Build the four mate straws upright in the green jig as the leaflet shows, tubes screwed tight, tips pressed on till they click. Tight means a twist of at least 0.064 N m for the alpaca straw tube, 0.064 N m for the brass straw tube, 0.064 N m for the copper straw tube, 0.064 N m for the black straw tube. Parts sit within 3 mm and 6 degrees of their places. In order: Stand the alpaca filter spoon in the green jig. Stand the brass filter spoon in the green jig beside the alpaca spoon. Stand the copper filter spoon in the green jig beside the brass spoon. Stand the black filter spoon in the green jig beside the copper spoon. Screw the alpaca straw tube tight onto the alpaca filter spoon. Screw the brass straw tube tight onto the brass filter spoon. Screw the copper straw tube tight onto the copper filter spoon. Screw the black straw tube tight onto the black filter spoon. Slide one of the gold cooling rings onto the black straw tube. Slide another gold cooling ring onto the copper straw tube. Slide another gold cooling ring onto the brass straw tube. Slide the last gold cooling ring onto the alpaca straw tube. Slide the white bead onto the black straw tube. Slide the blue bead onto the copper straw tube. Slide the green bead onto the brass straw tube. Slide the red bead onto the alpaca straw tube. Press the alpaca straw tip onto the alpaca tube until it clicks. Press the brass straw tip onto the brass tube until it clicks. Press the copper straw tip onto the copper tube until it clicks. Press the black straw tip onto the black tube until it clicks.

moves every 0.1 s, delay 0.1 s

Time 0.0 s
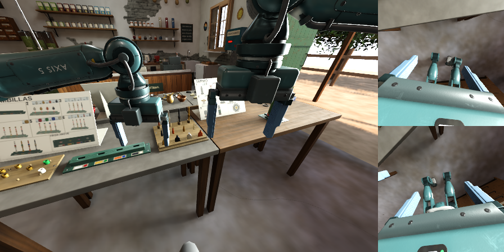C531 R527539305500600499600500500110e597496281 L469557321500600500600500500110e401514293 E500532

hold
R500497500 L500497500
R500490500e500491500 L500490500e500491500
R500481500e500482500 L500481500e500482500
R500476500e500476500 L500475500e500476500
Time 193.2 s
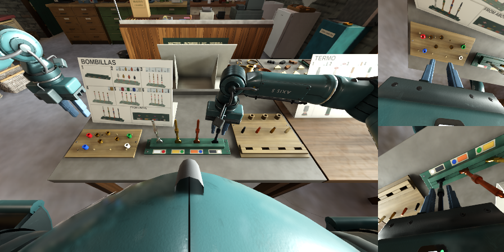C549 R529599325500600499400500509028e600540302 L406578330500600500600500500030e371529265 E500550

R500500500500444500500
R500500500500444500500
R500500500500445500500
R500500500500445500500e501494500
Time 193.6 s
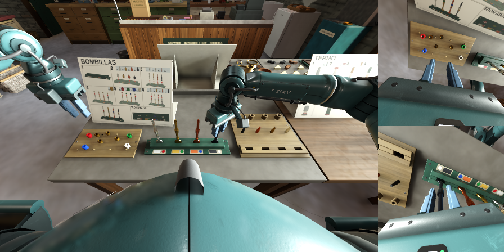C549 R529599325500600499418500443028e600540302 L406578330500600500600500500030e371529265 E500550

R500500500500444500500
R501499500500444500500
R500499501500444500500
R500500501500445500500
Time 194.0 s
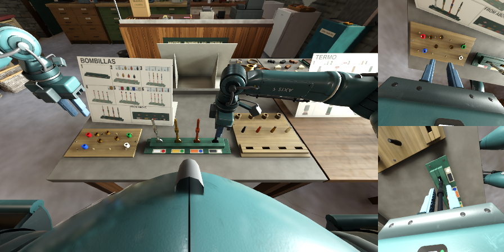C549 R529598325500600500493500400028e600537302 L406577330500600500600500500030e371529265 E500550

R500500500500445500500
R500500500500444500500
R500500500500444500500
R500500500500445500500e500497500
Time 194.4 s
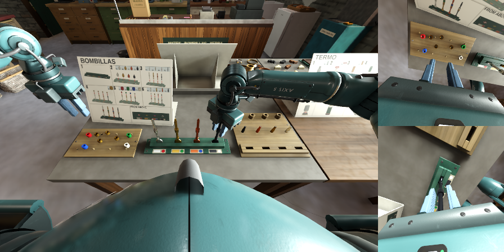C549 R529598325500600500566500425028e600538302 L406577330500600500600500500030e371529265 E500550

R500500500500445500500
R500500500500445499500
R500501500500444499500
R500500500500444500500
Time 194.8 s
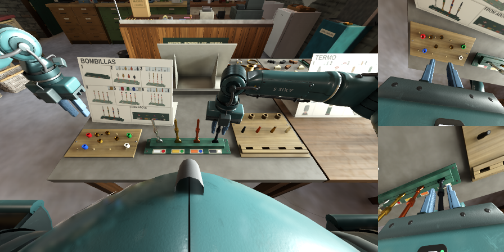C549 R529598325500600500600500495028e600537302 L406578330500600500600500500030e371529265 E500550

R500500500500445500500
R500500500500445500500e501496500
R500500500500449499500
R500499500500460500482
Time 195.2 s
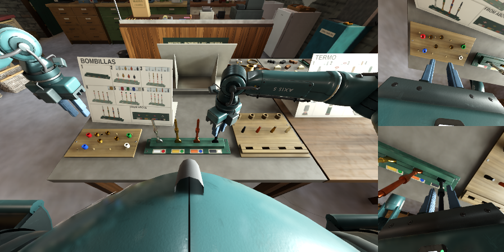C549 R529598325499600499575501567028e600537302 L406578330500600500600500500030e371529265 E500550

R500500500500491500500
R500500500500523500500
R500500500500545500500
R500500500500553500500
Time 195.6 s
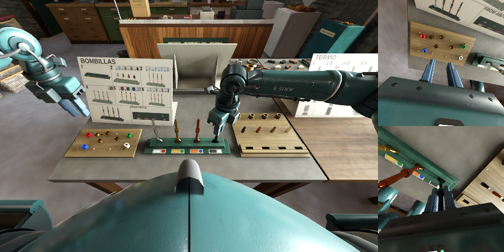C549 R529598325500600499575501567015e600537302 L406577330500600500600500500030e371529265 E500550

R500501500500555500500
R500501500500556500493e501498500
R500500500500556500500
R500500500500556500500
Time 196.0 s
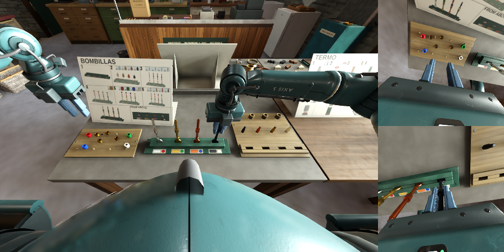C549 R529598325500600500600500494015e600537302 L406577330500600500600500500030e371529265 E500550

R500500500500556500500
R501500500500556500500
R501500500500556500500
R500501500500556500500
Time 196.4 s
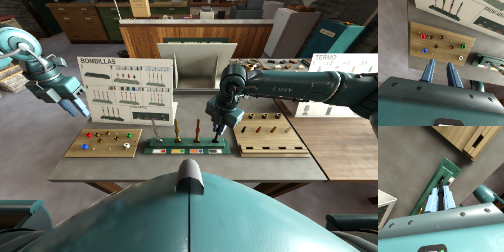C549 R529598325500600500565500424015e600538302 L406577330500600500600500500030e371529265 E500550

R500500499500556500500e501498500
R500500499500556500500
R500500499500555500500
R500500500500555500500
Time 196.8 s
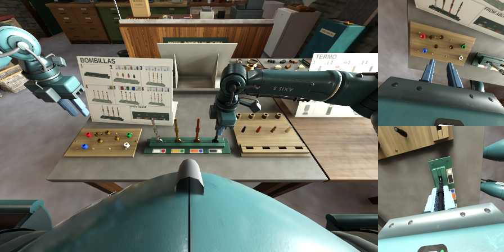C549 R529598325500600500491500400014e600537302 L406577330500600500600500500030e371529265 E500550

R500500500500550500500
R500500500499543500500
R500500500499526500500
R500500499500510500500
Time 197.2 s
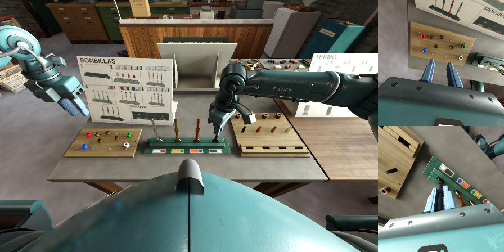C549 R529598325500600499431500427014e600538302 L406577330500600500600500500030e371529265 E500550

hold
hold
R501500500499510500500
R501500500499521500500
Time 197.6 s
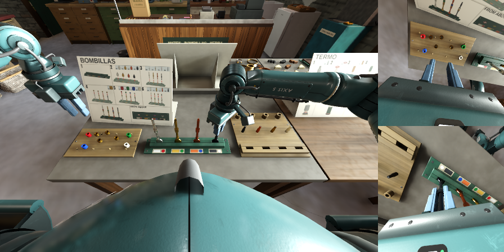C549 R529598325500600500428500430014e600538302 L406577330500600500600500500030e371529265 E500550

R500500500499530500500
R500500499500534500500
R500500499500535500500e500498500
R500500499500535500500
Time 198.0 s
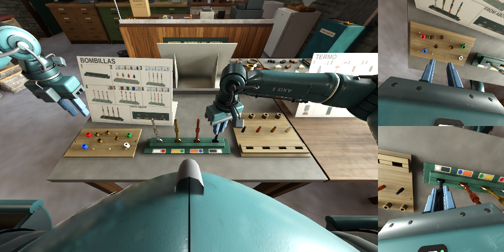C549 R529598325500600500406500467014e600539302 L406577330500600500600500500030e371529265 E500550

R500500500499535500500
R500501500499535500500
R500501500500535500500
R500501499500534500500
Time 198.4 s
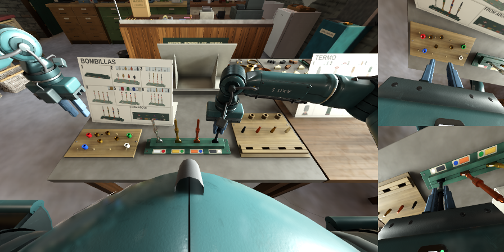C549 R529598325500600499401500516014e600539302 L406578330500600500600500500030e371529265 E500550

R500500500500492500500
hold
hold
hold
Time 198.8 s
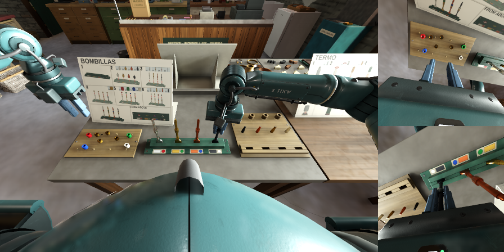C549 R529598325500600499401500515014e600540302 L406578330500600500600500500030e371529265 E500550

R500500500500500500500
R500500500500502500500
R500500500500510500500
R500500500500517500500
R500500500500520500500
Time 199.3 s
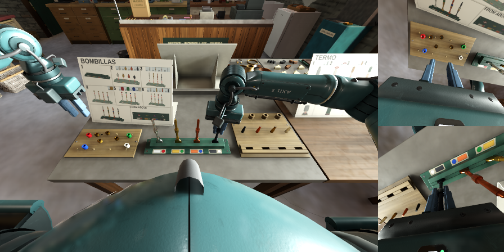C549 R529598325500600499403500524014e600540302 L406578330500600500600500500030e371529265 E500550

R500500500500518500500
R500500500500511500500
hold
hold
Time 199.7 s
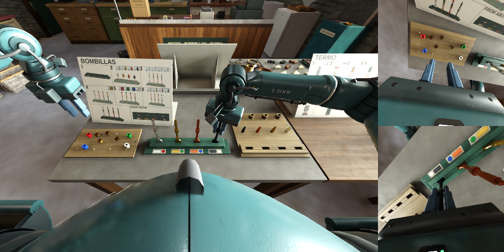C549 R529598325500600499410500543014e600541302 L406578330500600500600500500030e371529265 E500550

R500500500500495500500
R500500500500489500500
R500500500500487500500
R500500500500488500500
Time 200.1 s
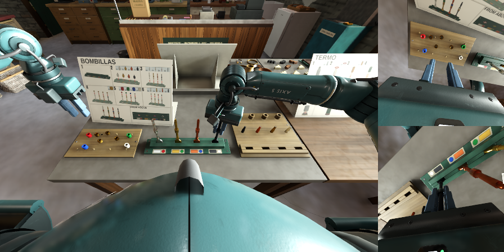C549 R529598325500600499406500534014e600541302 L406578330500600500600500500030e371529265 E500550

R501500500500492500500
hold
hold
R500500500
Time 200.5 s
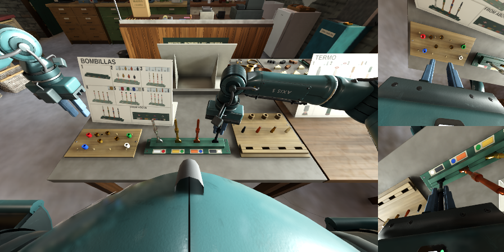C549 R529598325500600499403500525014e600541302 L406578330500600500600500500030e371529265 E500550

R500500500500500499514
hold
R500500500500500500500
hold
R500500500
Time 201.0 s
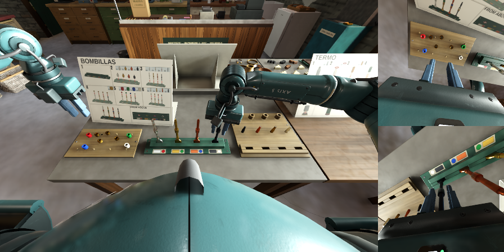C549 R529598325500600499403501525028e600541302 L406578330500600500600500500030e371529265 E500550

hold
hold
R500487500
R500473500e500483501
R500459500
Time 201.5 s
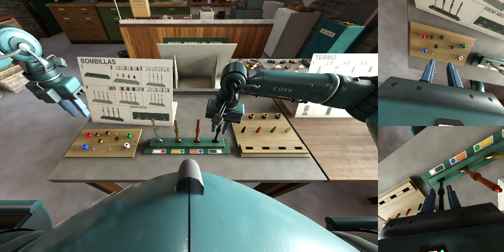C549 R529595325500600499403500525028e600540302 L406578330500600500600500500030e371529265 E500550

R500453499500499500500
R502456500500496500500
R505463501500491500500
R517474503500480499500
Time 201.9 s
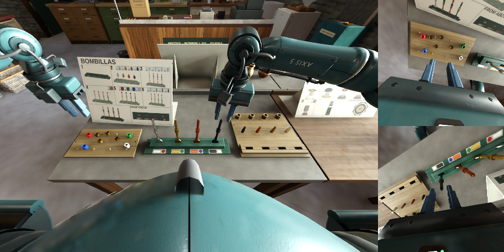C549 R530577325500600499402500522028e600531302 L406578330500600500600500500030e371529265 E500550

R531484506500469499500
R544493509500460500500
R551499510500455500500
R553504511500452499500
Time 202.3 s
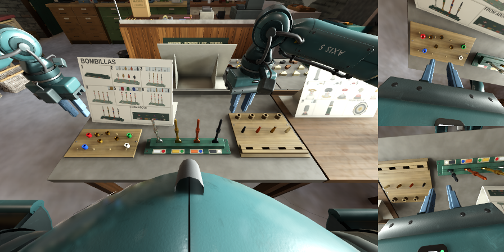C549 R543571328500600500403500475028e607529296 L406578330500600500600500500030e371529265 E500550

R553507511500452499500
R552508511500452500500
R552509511500452500500
R552510511500452499500e518504475
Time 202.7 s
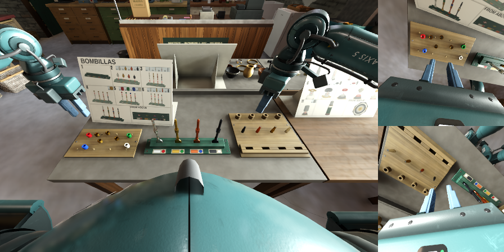C549 R566574332500600500440500420028e619533284 L406578330500600500600500500030e371529265 E500550

R552510511500452499500e515503477 L501502500
R552511510500451500500e513501478 L504513501
R552512510500451500500e511503481 L509527502
R552512511500451500500 L514540504
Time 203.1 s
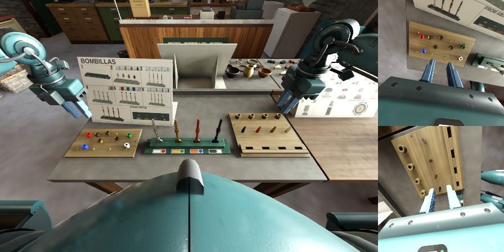C549 R587578337499600499505500400028e626534275 L407581331500600500600500500030e371529265 E500550

R552513511500452499500 L518548505
R550513510500453499500 L519551505
R547512509500455499500 L518549505
R538510508500463500500 L514540504
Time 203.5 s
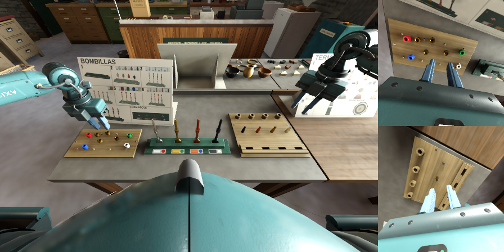C549 R608584341500600499566499425028e628536269 L414601333499600500600501500030e373533271 E500550

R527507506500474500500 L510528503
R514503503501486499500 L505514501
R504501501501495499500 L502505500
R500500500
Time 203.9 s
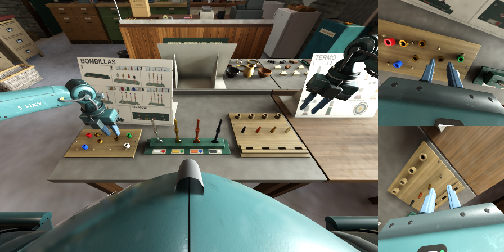C549 R618586343500600499586500450028e628537269 L417611334499600500600501500030e375537275 E500550

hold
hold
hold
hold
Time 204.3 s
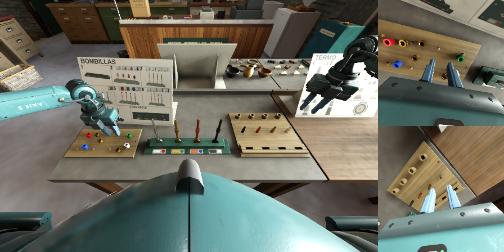C549 R618586343500600499586500450028e628537269 L418611334499600500600501500030e375537276 E500550

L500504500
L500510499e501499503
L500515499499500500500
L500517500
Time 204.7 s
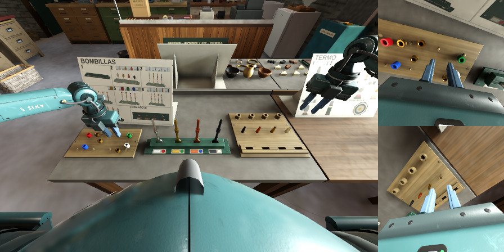C549 R618586343500600499586500450028e628537269 L418613333499600500600501500030e376537276 E500550

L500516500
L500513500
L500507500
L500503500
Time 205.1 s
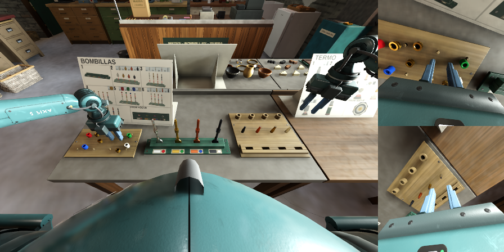C549 R618586343500600499586500450028e628537269 L418619333499600499600501500030e377538277 E500550

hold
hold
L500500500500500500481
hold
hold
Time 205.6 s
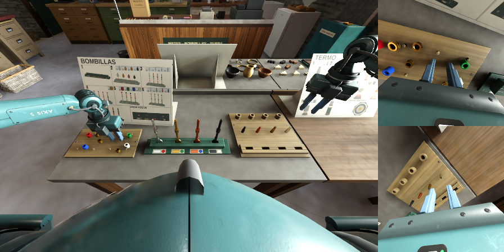C549 R618586343500600499586500450028e628537269 L418620333499600500600501500025e377539278 E500550

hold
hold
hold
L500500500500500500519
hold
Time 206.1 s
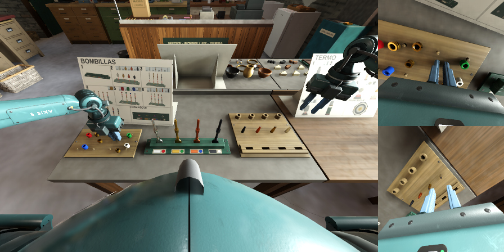C549 R618586343500600499586500450028e628537269 L418620333499600500600501500011e377539278 E500550

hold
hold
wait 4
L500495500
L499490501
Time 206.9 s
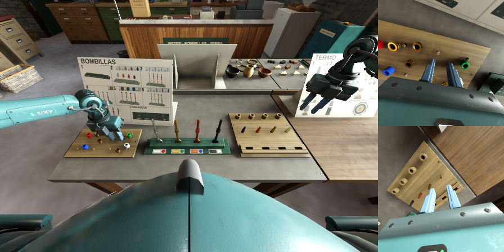C549 R618586343500600499586500450028e628537269 L418620333499600500600501500030e377539278 E500550

L499484501
L500482500
L500483500
L500487500
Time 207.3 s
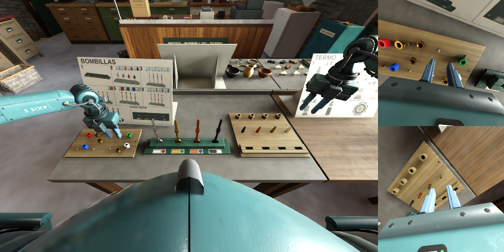C549 R618586343500600499586500450028e628537269 L417615334500600500600500500030e376537276 E500550

L500493500
L500498500
hold
hold
hold
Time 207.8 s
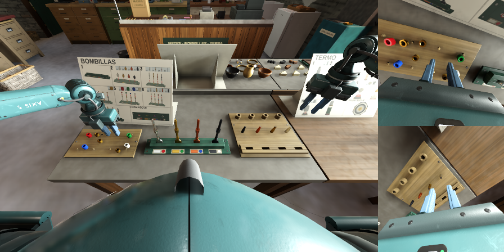C549 R618586343500600499586500450028e628537269 L417611334500600500600500500030e375536276 E500550

L503500494500504500500
L505500488500508500500
L508500481500512500500
L510500477500515500500
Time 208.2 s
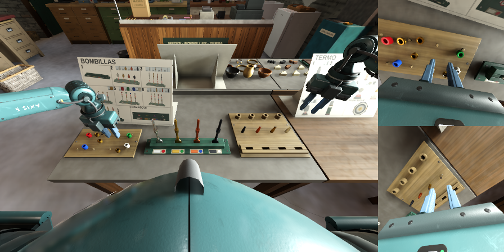C549 R618586343500600499586500450028e628537269 L418611331500600500600500495030e375536275 E500550

L511500476500516500500
L510500477500515500500
L508500481500512500500
L506500487500508499500
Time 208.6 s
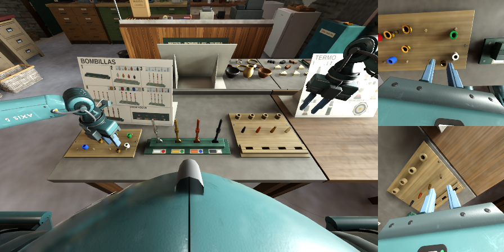C549 R618586343500600499586500450028e628537269 L423611321499600500596501471030e373537270 E500550

L503500494500504499500
L501500498
hold
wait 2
L500505500
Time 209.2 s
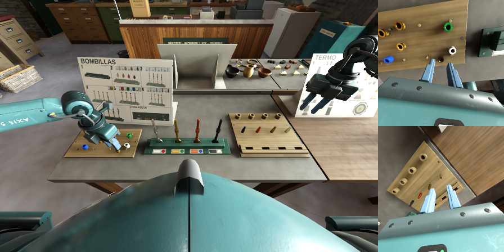C549 R618586343500600499586500450028e628537269 L424611318500600500594500466030e372537269 E500550

L500510499
L500516499
L500518500
L500517500
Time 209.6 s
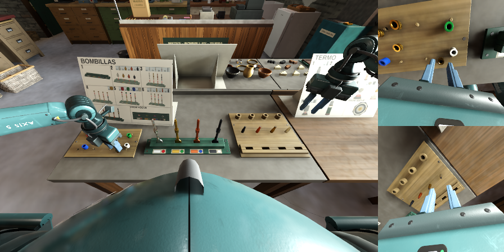C549 R618586343500600499586500450028e628537269 L424615318500600500594500466030e372538269 E500550

L500512500e502501504
L500507500e502498504
Le501498502
hold
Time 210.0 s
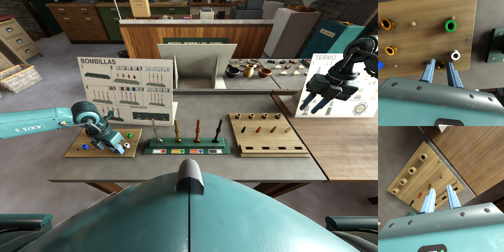C549 R618586343500600499586500450028e628537269 L424620318500600500594500466030e373539271 E500550

hold
L500500500500500500481
hold
hold
hold
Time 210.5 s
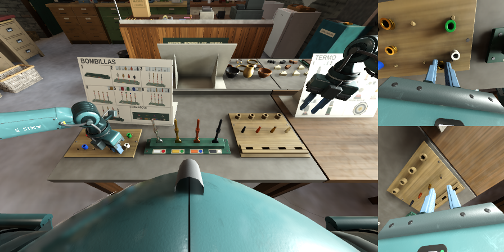C549 R618586343500600499586500450028e628537269 L424620318500600500594500466016e373538271 E500550

hold
L500500500500500500494
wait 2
L501486500
L503471500500498500500
L508457501500497500500
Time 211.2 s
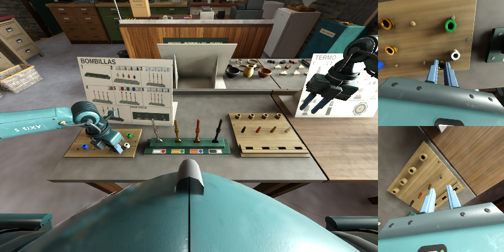C549 R618586343500600499586500450028e628537269 L424618318500600500594500466015e373538270 E500550

L514452502500496500500
L523451502499496501500
L531454502499495501500
L538459504500495500500
